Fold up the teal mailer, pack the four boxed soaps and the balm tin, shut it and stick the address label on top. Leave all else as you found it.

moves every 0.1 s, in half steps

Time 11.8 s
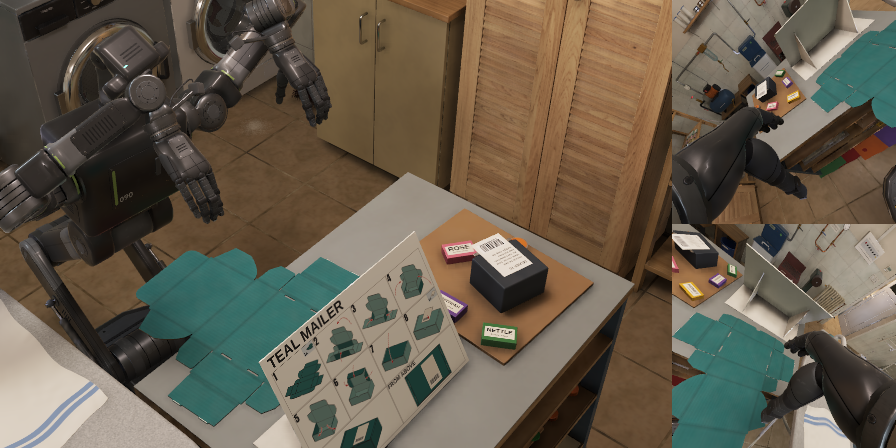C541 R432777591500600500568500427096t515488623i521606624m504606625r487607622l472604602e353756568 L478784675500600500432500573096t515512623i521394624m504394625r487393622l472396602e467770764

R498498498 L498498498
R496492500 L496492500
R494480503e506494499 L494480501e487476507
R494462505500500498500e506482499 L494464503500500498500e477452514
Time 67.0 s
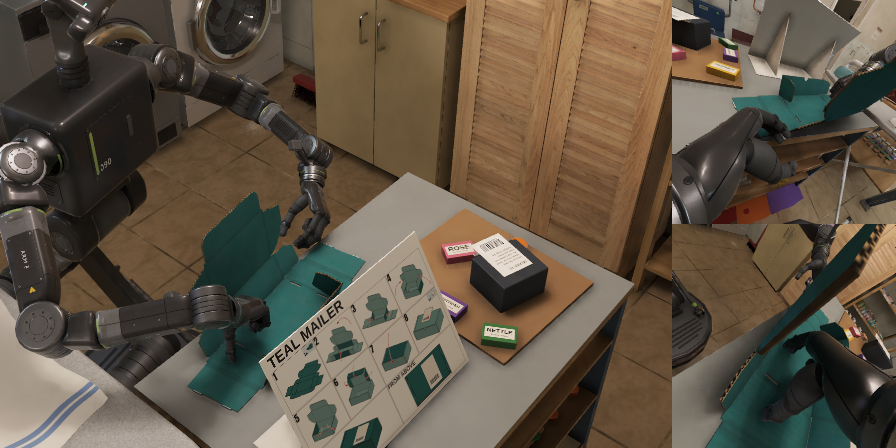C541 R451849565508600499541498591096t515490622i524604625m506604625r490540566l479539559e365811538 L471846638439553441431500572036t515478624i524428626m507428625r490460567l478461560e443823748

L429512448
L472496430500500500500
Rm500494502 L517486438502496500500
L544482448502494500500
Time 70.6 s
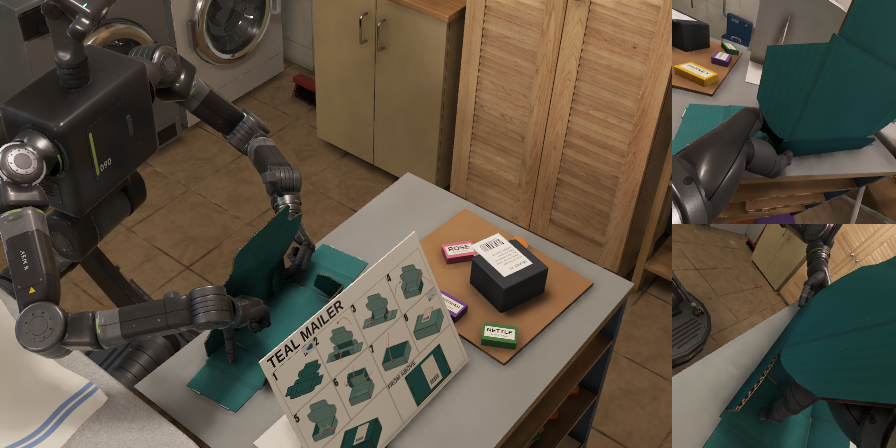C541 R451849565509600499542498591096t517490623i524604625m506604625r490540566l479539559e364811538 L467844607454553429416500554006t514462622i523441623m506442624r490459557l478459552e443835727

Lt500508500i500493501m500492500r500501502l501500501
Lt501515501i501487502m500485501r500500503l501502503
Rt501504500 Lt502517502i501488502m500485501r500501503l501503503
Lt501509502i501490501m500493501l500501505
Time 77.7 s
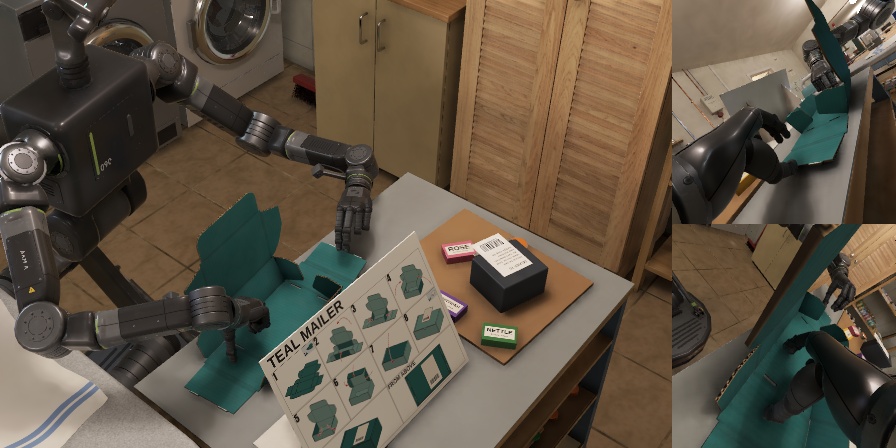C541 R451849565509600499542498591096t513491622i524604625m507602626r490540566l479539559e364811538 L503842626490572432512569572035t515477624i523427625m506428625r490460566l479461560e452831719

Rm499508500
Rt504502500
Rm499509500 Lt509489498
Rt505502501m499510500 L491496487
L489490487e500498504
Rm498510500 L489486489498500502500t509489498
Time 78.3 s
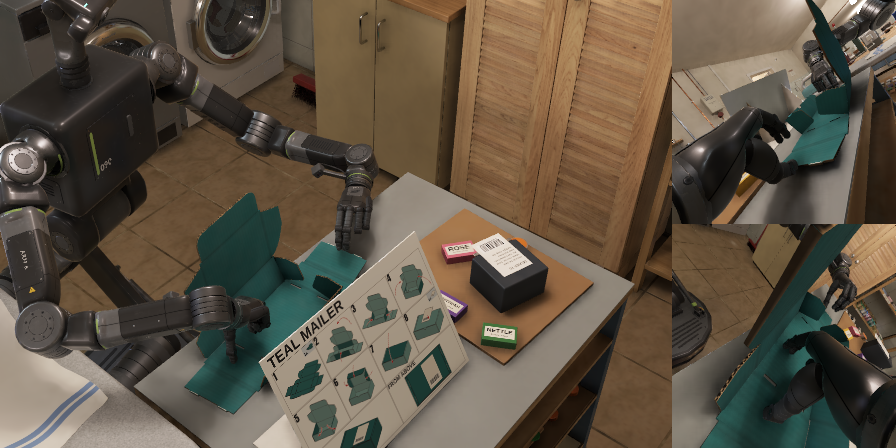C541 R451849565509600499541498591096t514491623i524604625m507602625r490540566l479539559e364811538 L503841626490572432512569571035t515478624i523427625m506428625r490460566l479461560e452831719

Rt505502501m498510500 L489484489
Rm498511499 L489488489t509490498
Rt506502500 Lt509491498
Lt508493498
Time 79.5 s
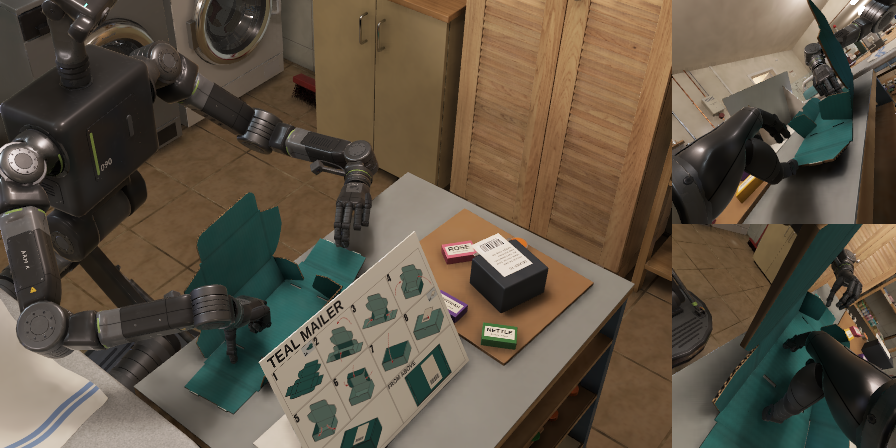C541 R451849565508600498541498591096t514490623i524604625m506608625r490540566l479539559e365811538 L502838625490572431512569571035t516478624i523427625m506428625r490460566l479461560e452830720

Ri499499500
Rt505503501i499498501m501496502 Lt506497500
Ri499496501m501496502
Rm501495502
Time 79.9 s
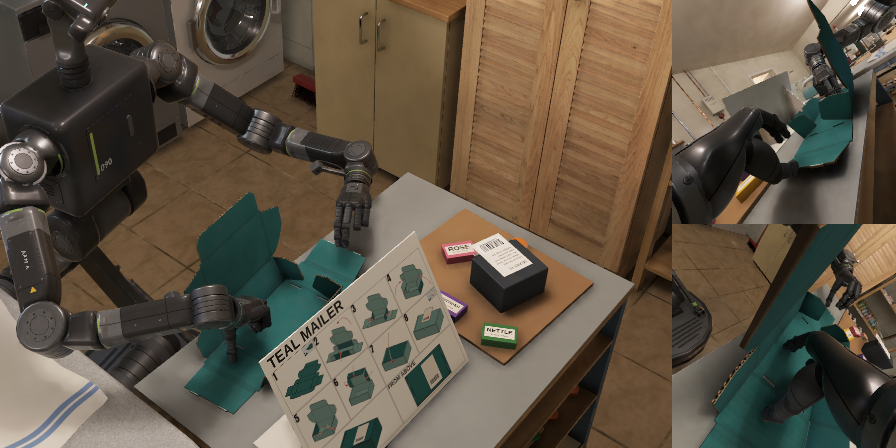C541 R451849565508600498541498591096t515490622i523602625m506608625r490540566l479539559e365811538 L502838625490572431512569571037t516479625i523427625m506428625r490460566l479461560e452830720

Ri500496501m501494502
Ri500496501 Lt505495499
Ri500495502m501493502
Ri500495501
Rm501492502
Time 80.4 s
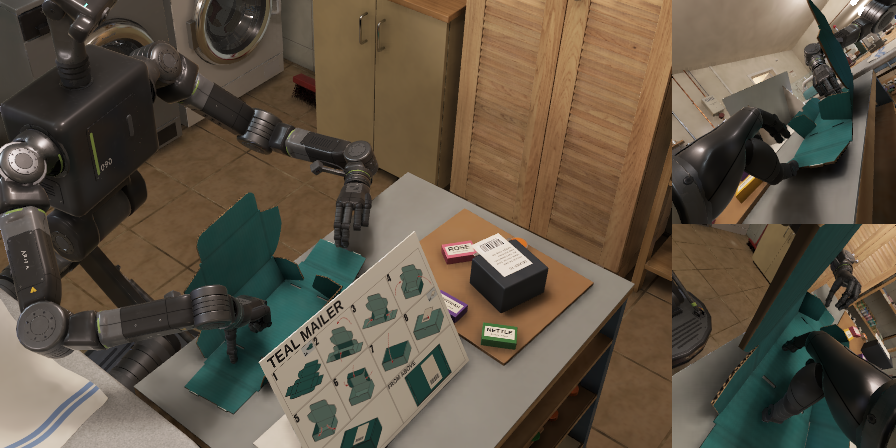C541 R451849565508600499541498591096t515489622i523600626m506607625r490540566l479539559e365811538 L502839625490572431512569571037t516479624i523427625m506428625r490460566l479461560e452830720

Rt504504501 Lt504495499
Ri500495501m501492501
Ri500493502m501491502 Lt504494499
Ri500492502m501491501
Ri500493502
Ri500494501m501490501
Lt504495500
L489492489
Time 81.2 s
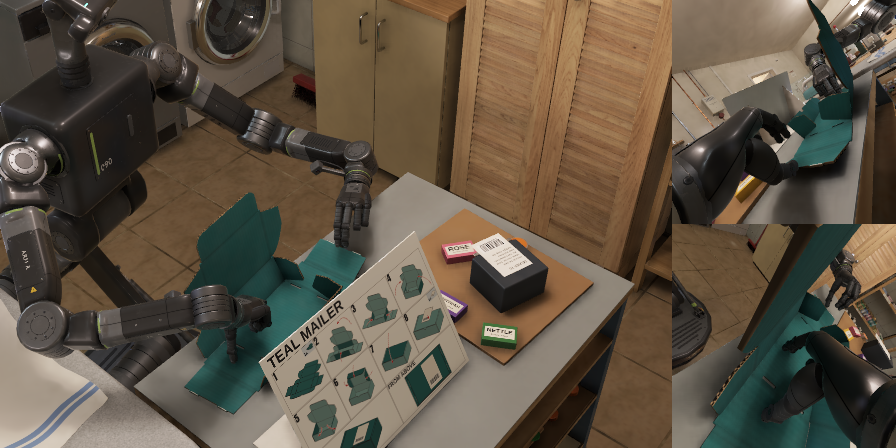C541 R451849565508600499541498591096t515489622i523600626m507605625r490540566l479539559e365811538 L502839625490572431512569571037t516479624i523427625m506428625r490460566l479461560e452830720

L484482481t504494500
Ri500493502m500492502 L480474474
L477474470
Ri500493502 L475476468
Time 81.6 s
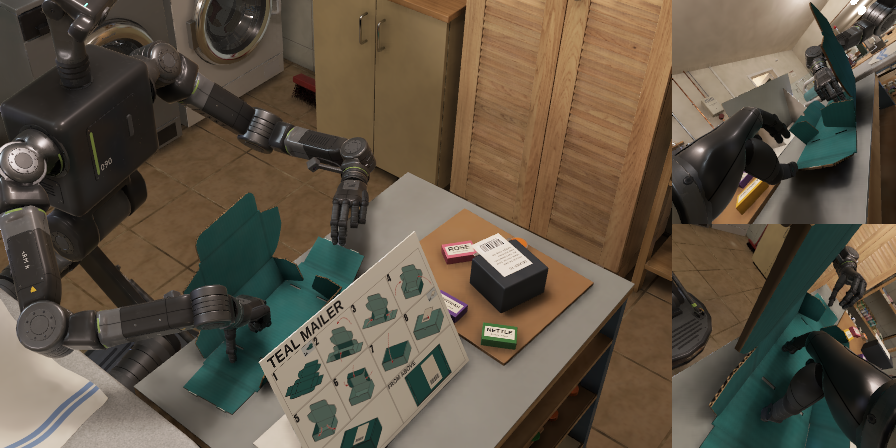C541 R451849565508600499541497591096t516489623i523598627m507603625r490540566l479539559e365811538 L500834622490572432512569571038t514480625i523427625m506428625r490460566l479461560e453829719

Ri501494501 L475480466t506492499
Ri501495500 L491494487
Ri501498500m500494501 L512510517
Ri501500499m500495501 L530524542t498504500
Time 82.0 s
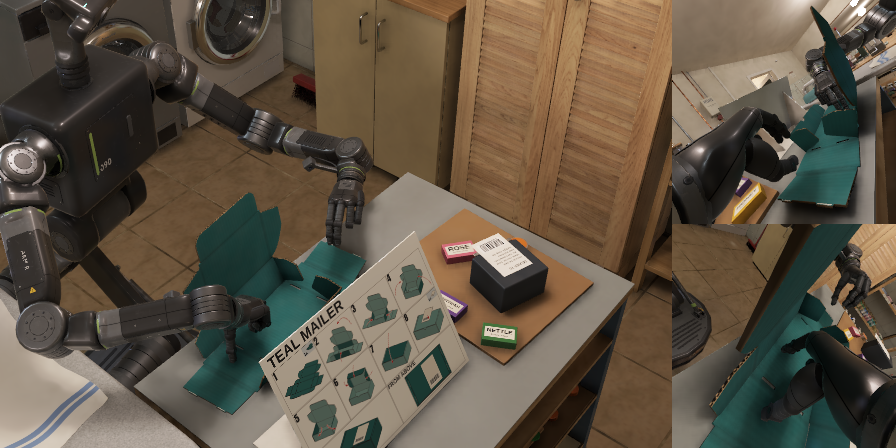C541 R451849565508600499541498591094t516490623i523596627m507603625r490540566l479539559e365811538 L499832621489572431512569571030t519473624i523427625m506428625r490460566l479461560e453829719

Ri501502499 L532538545t496506500
Ri501503499 L523552532
Ri501505498 L511560515
Ri501506498 L502546502
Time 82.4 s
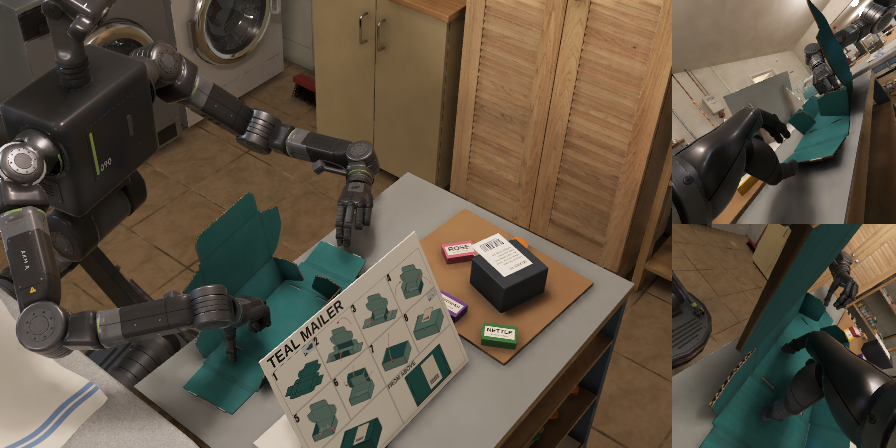C541 R451849565508600499541498591095t516490623i523597627m507604625r490540566l479539559e365811538 L503842628489572431511570571036t516478624i523427625m506428625r490460566l479461560e451831720

Ri501507498m500495502 L500522498
Ri501507498
Ri501508498
Ri501506498
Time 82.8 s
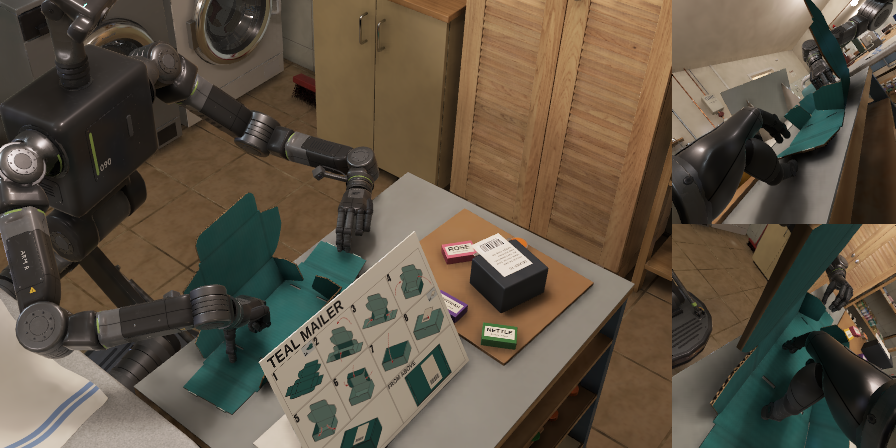C541 R451849565508600498541498591096t516491623i524604625m507604625r490540566l479539559e365811538 L503845628489572431511570571036t515478624i523427625m506428625r490460566l479461560e451831719

hold
Ri500499500
L500498498
hold
L500498498
Rm499495501
hold
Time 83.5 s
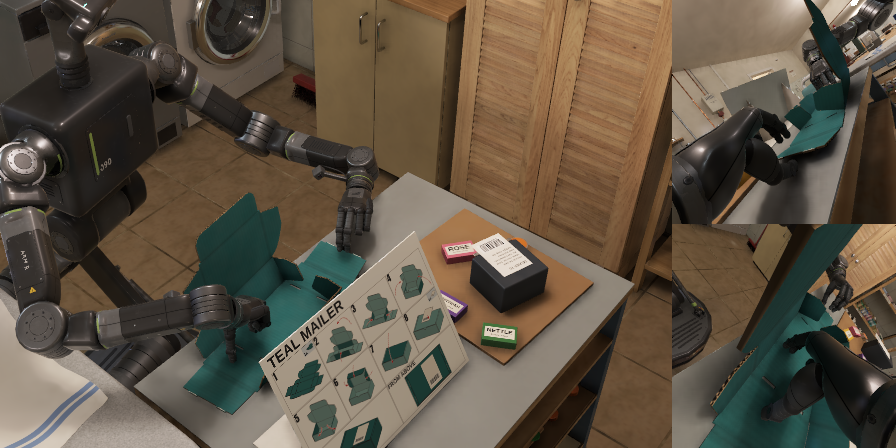C541 R451849565508600499541498591096t516490623i524605624m506604625r490540566l479539559e365811538 L503844628489572431511570571036t515478624i523427625m506428625r490460566l479461560e451831719

hold
Rm500495502
hold
L489500489498494500500
Rm500496502 L472502474494484501500
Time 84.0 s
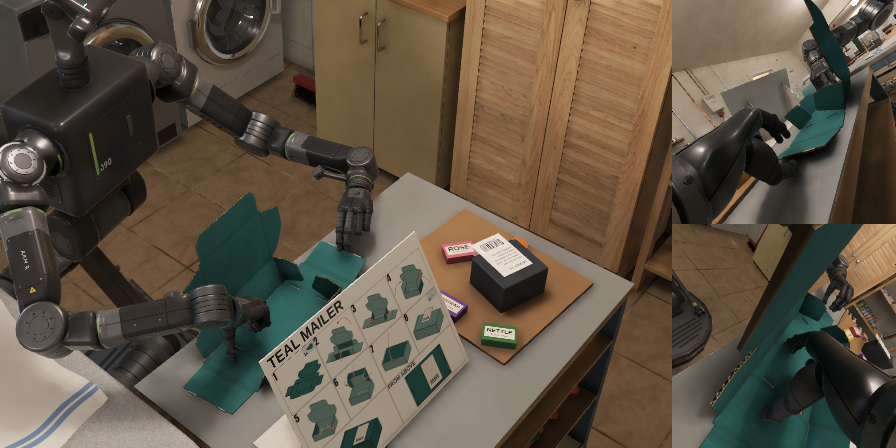C541 R451849565508600498541498591096t516490623i524605624m506604625r490540566l479539559e365811538 L503844627490571431510570571036t515478624i523427625m506428625r490460566l479461560e450832719

L457502464490476501500e450536522
L453500462488472501500
L451498466490472501500
Rm500496502 L449498464492472501500t500500501
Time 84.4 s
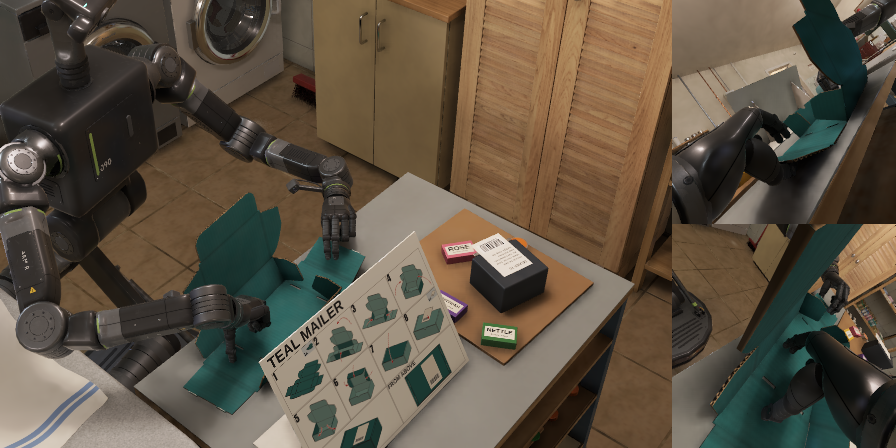C541 R451849565508600498541498591096t516490623i524605624m506604625r490540566l479539559e365811538 L494844620502567426498574567036t515479624i523427625m506428625r490460566l479461560e440839723

L453492462494478499500
L458484459496484500500
L462474459
L466466459498498502500t509489500
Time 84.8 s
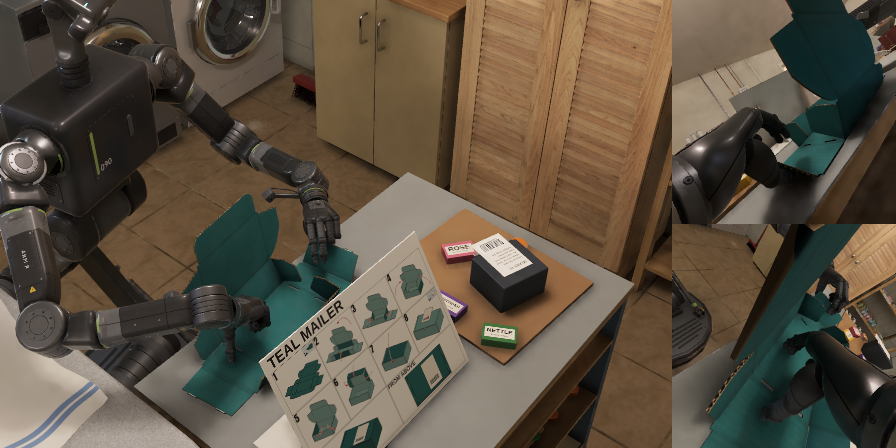C541 R451849565508600499541498591096t517490623i524605624m507599625r490540566l479539559e364811538 L488841615512565425490576564048t505490624i523427625m506428625r490460566l479461560e435841725

Rm499502502 L470460458t513484500
Rm499505502 L468462455t516480500
Rm498509502 L479480472t519477499
Rt500503500m498513501 L500510502t521475499
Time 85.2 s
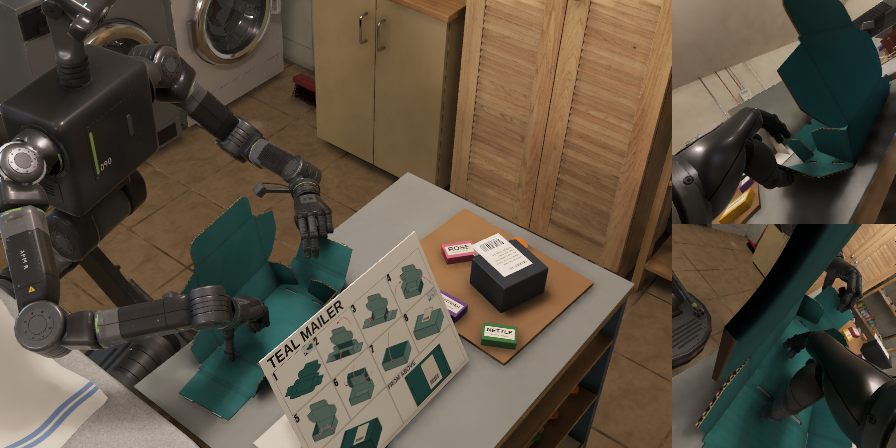C541 R451848565509600499541497591092t518491623i524605624m507593626r490540566l479539559e364811538 L484832610513565425491576564044t506487624i523427625m506428625r490459565l479461560e439839724

Rm498516500 L525530534t520478497
Rm498517500 L541526555t512484497r500502500
Rm498518499 L552494564504506502500t506489498r500502500
Rm498518499 L562458567512516503500t503493499r500502499
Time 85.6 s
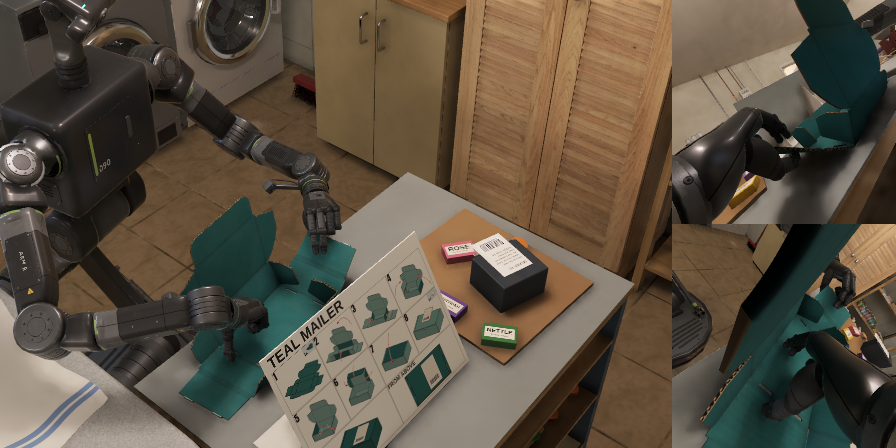C541 R450848564508600499542498591093t517494623i524605624m506600626r490540566l479539559e364811538 L490836618510565425492576565025t525467622i523427625m506428625r490460566l479461560e438838728

Rm499516498 L558436547526530502500t500500501r500501500
Rm500508499 L548426518538538501500t498504501r500499500
Ri499499501m501503500 L530440501536532499500t491510502r500499500
Ri499498501m501500501 L514468497520518500500t490511501
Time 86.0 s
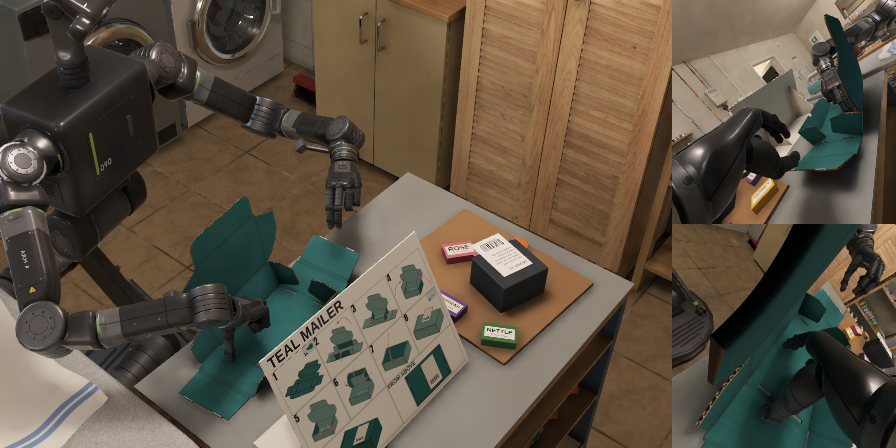C541 R451849565507600497542499591096t518492623i524605625m505614625r490540566l479539559e365811538 L498823625495579439507561579028t523470624i523427625m506428625r490460566l479461560e456823727

Ri499499501m501498501
Rm501496501
Rt499502501m501494501
Rm501493501
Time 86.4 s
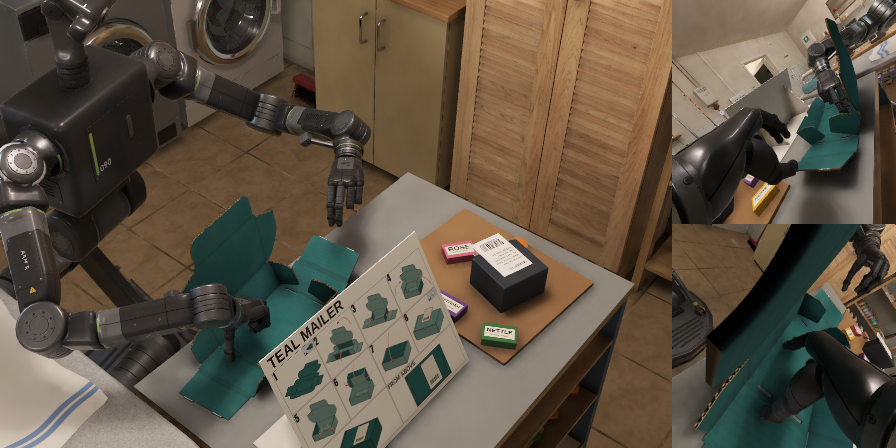C541 R451849565507600498542499591096t518491622i524603625m505612624r490540566l479539559e365811538 L499822625493581441509559580036t516478624i523427625m506428625r490460566l479461560e458822726

Rt499503501m501492501
Rt498504501i499502499m502491501
Rm502490502
Rt498504501i500503499m502490502
Rt497504501i500504499m502489502
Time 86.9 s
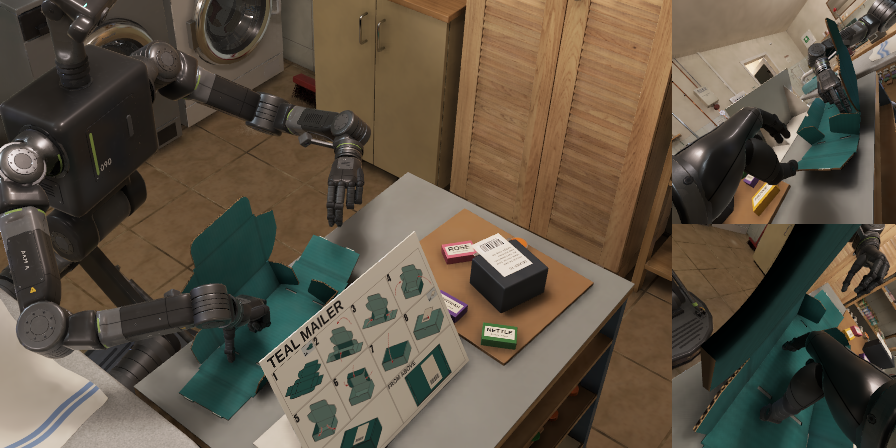C541 R451849566507600498542499591096t518490622i523602626m506609624r490540566l479539559e365811538 L499822625493581441509559580036t516478624i523427625m506428625r490460566l479461560e458822726

Ri500505499m502489502
Rm501488502
Rm501487502
Rt496505500m501487502
Rm501486502
hold
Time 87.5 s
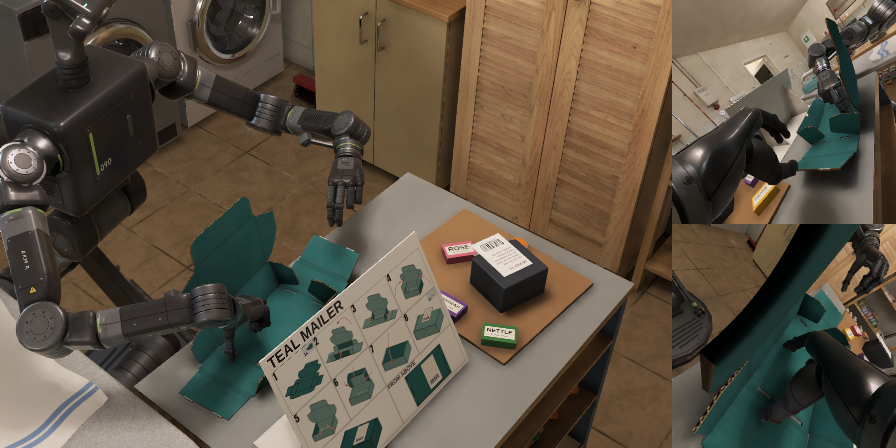C541 R451849566508600498542499591096t518489622i523604625m506608624r490540566l479539559e365811538 L499822625493581441509559580036t516478624i523427625m506428625r490460566l479461560e458822726

Rt495505501i501502499m501485502
Rm501484503
hold
Rt495505501m500485503
Rm500485503
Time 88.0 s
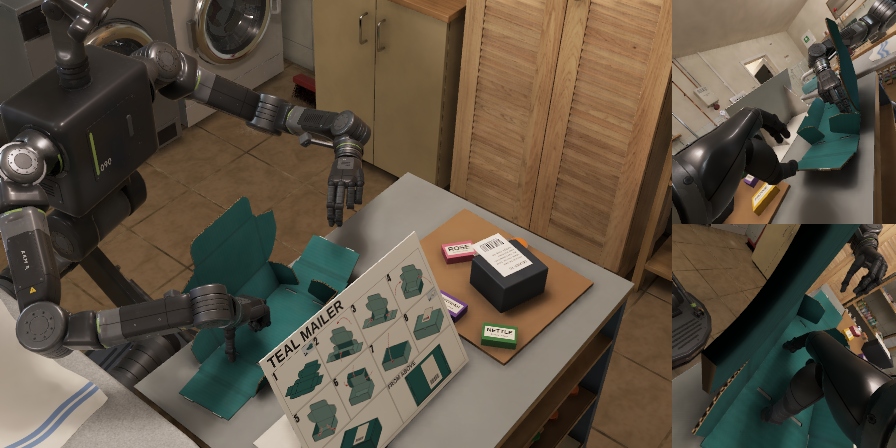C541 R451849566508600499542498591096t516489622i523603625m507606625r490540566l479539559e365811538 L499822626493581441509559580036t516478624i523427625m506428625r490460566l479461560e458822726

hold
hold
Rt496505501i501504499m500484502
Rt495505501i501505499
hold
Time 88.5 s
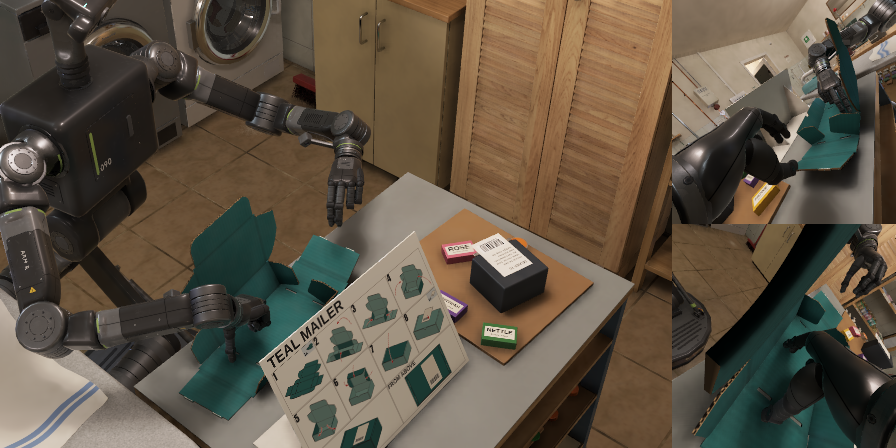C541 R451849566508600499542498591096t515489622i524606624m506605625r490540566l479539559e364811538 L499822626493581441509559580036t516478624i523427625m506428625r490460566l479461560e458822726

Ri500499501
Rm500484502
hold
hold
hold
hold
Rm501483502
hold
hold
Rt497505501
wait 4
Rm500483502
hold
Rm500482502
hold
hold
hold
R500482478t500514503i500491501m500490501 L480496454518512496500t499506500i500494500m500494500
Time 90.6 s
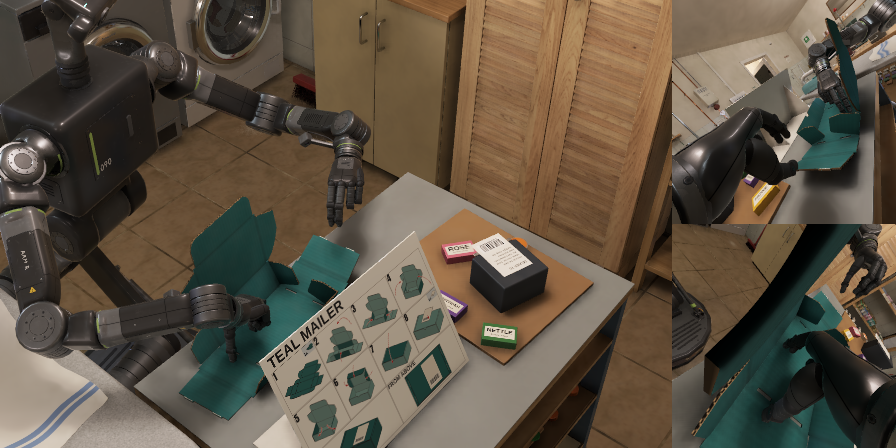C541 R451849566508600499542497591096t515489622i524605624m506605625r490540566l479539559e364811538 L499822626493581441509559580036t516478624i523427625m506428625r490460566l479461560e458822726

R503440464t500518502i500486501m500487500 L460492411534524493500t499510500i500490500m500490500
R508404449t501515501i500487500m500491499 L448488384543532492500
R503400446500504500500t501509500i500489500m500490500 L446492386543534492500
R502424452510528501500t500509500i500488500m500488500 L439500393543534490500e536434364
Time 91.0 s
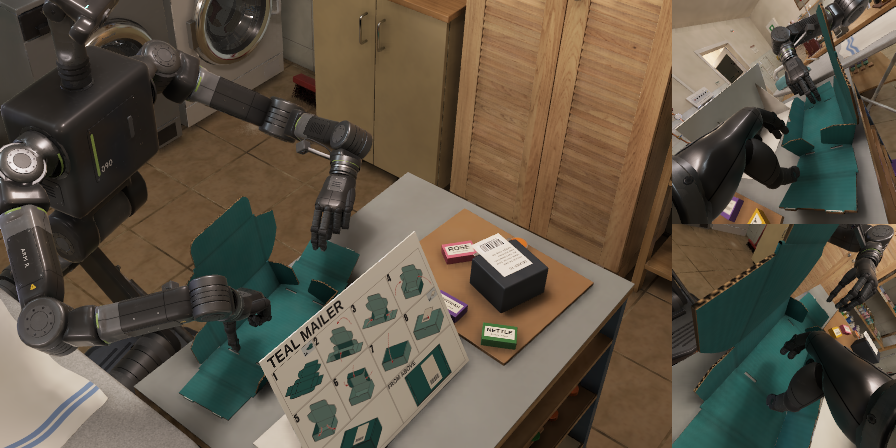C541 R452835557507600498542499591066t515508625i524588625m506589625r490540566l479539559e367804535 L490822607488593466528537589055t514488624i523418625m506418625r490460566l479461560e468812706

R503456460520556502500t500509500i500488500m500488500 L433508399541534490500e518434362
R505480465528576504500t500509500i500488500m500488500 L429518402541534490500
R507490467530584503500t500509500i500488500m500488500 L432528406541532490500
R507494467532586503500t500509500i500488500m500488500 L444552431532524493500
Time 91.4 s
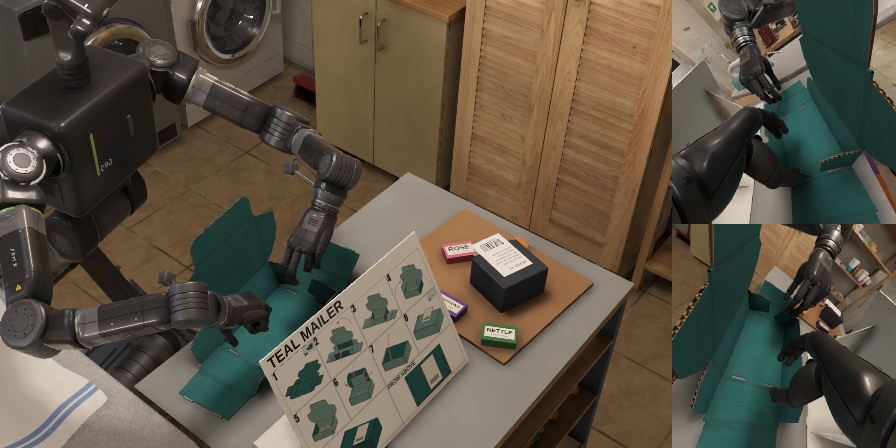C541 R453829550506599512578488562038t515519625i524572626m506573626r490540566l479539559e359804533 L477826588489599497550508586056t515488624i523418625m506418625r490460566l479461560e469800677

R505494469532590503500t500510500m500488500e437506491 L459574461518514494500
R506494471532588503500t500510500i499494500m500494500e441500491 L475588490506506497500
R506492475532588501500t500505500i500496500m500496500 L486588501
R506494473532588503500t500501499i500498499m500498499 L494582505
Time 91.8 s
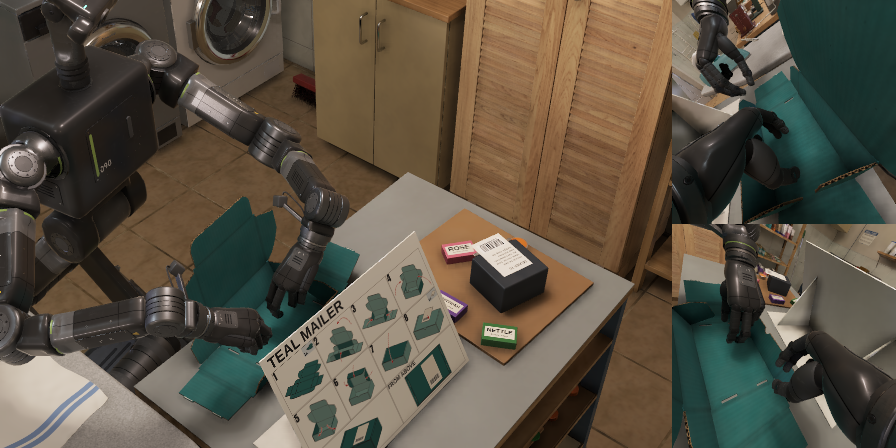C541 R455828544516595527598482502017t515530625i524562626m506562626r490540566l479539559e348804531 L471842583491599506556500583056t515488624i523418625m506418625r490460566l479461560e464803669

R504494474532588503500t501511496i499494498m500494497r500500499l500500499 L496570502
R506494471532590503500t500502500i499500500m500500499r500500501l500500501 L498544500
R506496471532586501500i500501501m500502501r500500501l500500501
R515500467534574501500 L503528506m500497502
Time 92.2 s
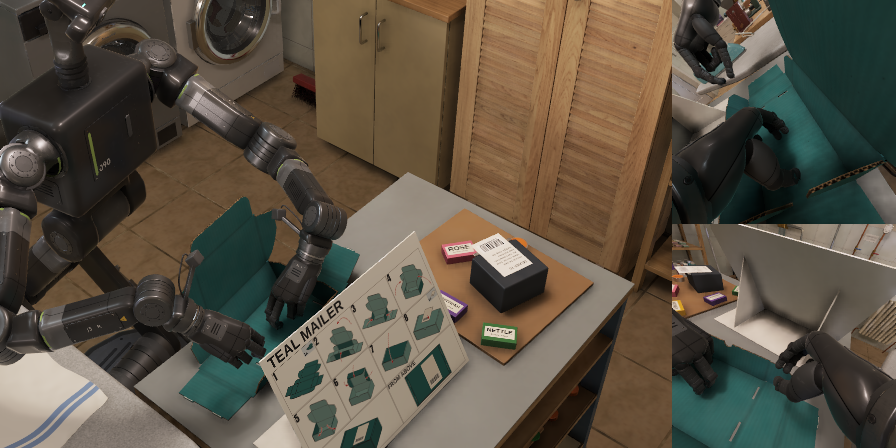C541 R456826538533588533582490444012t515533624i523561625m506561624r490540566l479539560e344806532 L471848582492600505556500583056t515490624i523418625m506421623r490460566l479461560e463806669

R525506460532552499500m500501501 Lt500498501m500496503
R540512450526510498500 Lm500495503
R551518445521472492500 Lt500497501m499494503
R553516443515456487500 Lt500496501m499493503
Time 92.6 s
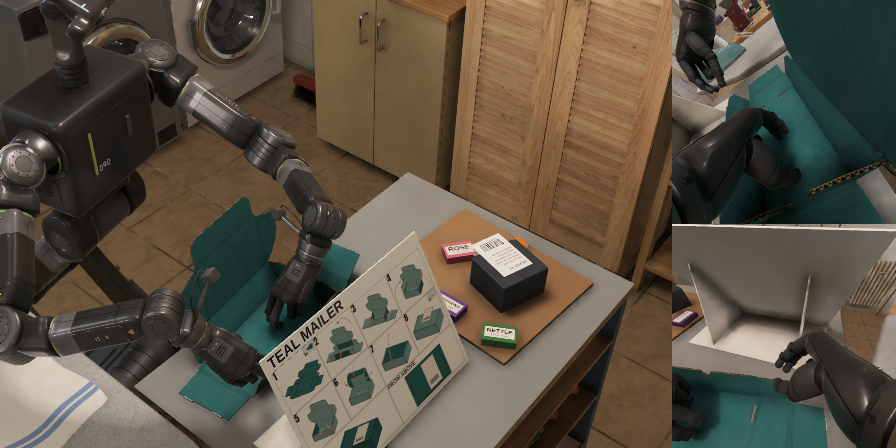C541 R463828530539581545574502433014t515532625i524561626m506562625r490540566l479539560e350808533 L471848582492600505556500583056t515491624i523418625m507421624r490460566l479461560e463806669

R537510463509468487500e542494502 Lm499492503
R519502484
Lt500496500m499491503
Lt500495500m499490503
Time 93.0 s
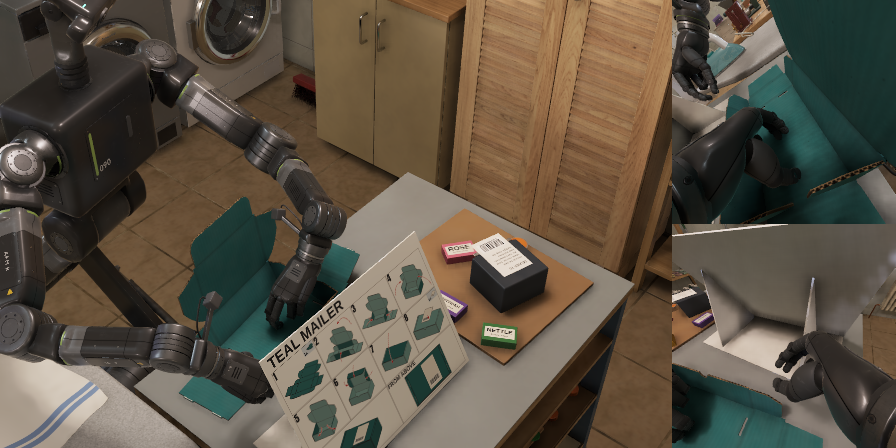C541 R467829525536576553583500444014t515532625i524561626m506562625r490540566l479539560e356807534 L471848582493600505556500583056t515490625i523418625m507421624r490460566l479461560e463806669

Lm499490503
Lm499489503
hold
R504500500 Lm499488503
hold
R504500502 Lt500495500m499488503
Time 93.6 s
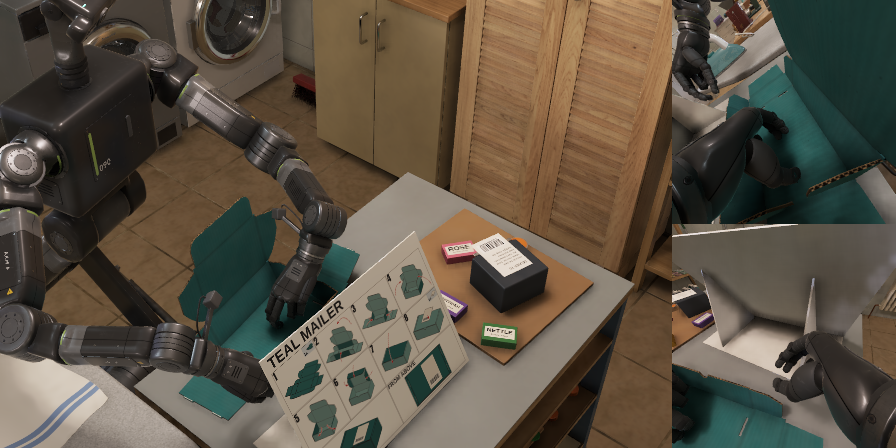C541 R468829526536576553583500444014t515532625i524561626m506562625r490540566l479539560e356807534 L471848582492600504556501583056t515489625i523418625m507420624r490460566l479461560e463806669

Lm499487504
hold
Lm498486504
R502514500 Lm498486503
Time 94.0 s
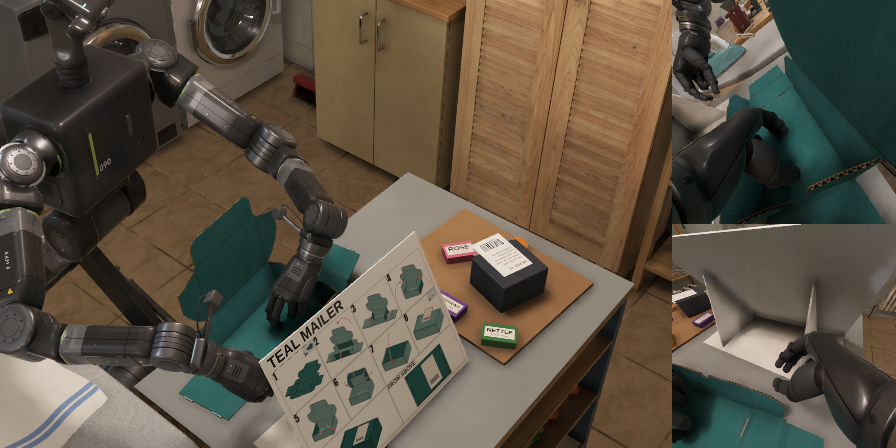C541 R468829526536576553583500444014t515532625i524561626m506562625r490540566l479539560e356808534 L471848582492600504556501583055t515489625i523418625m507419625r490460566l479461560e463806669

R502538502502504500500
R498554504504506500500 Lm498485503
R497556508504506498500
R489540515506502495500
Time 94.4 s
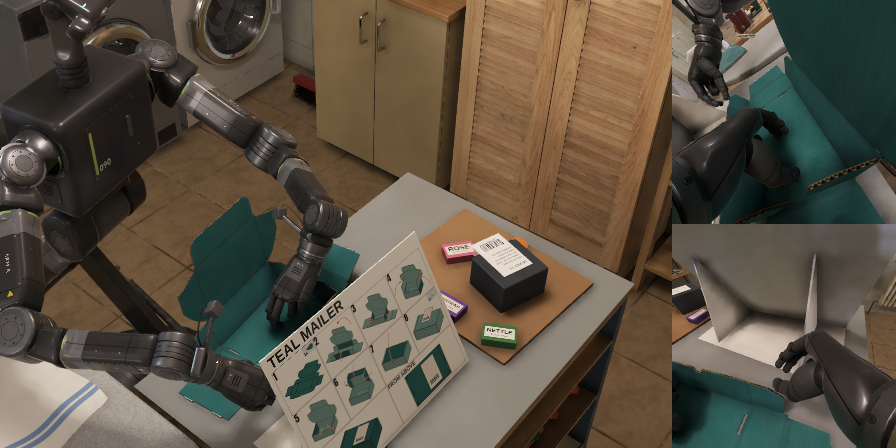C541 R467837527538575553581500442014t515532625i524561626m506562625r490540566l479539560e354811536 L471848583492600504556502583055t515488625i523418625m506419625r490460566l479461560e463807669

R480520526508496495500
R478504524508494495500 Lm498484503
Lt501496499
hold
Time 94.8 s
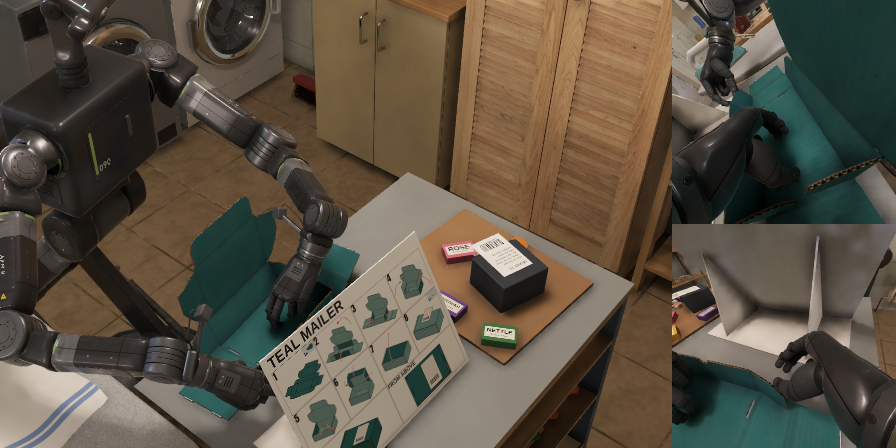C541 R463840531539572557583500444013t515533624i524561626m506562625r490540566l479539560e349814536 L471848583492600504556502583055t515488624i523418625m506419625r490460566l479461560e463807669

R504500500500498500500 Lm499483502
Lt501497500
R502500500
Rt501496500i500502500m500502500 Lt501498501m498483503
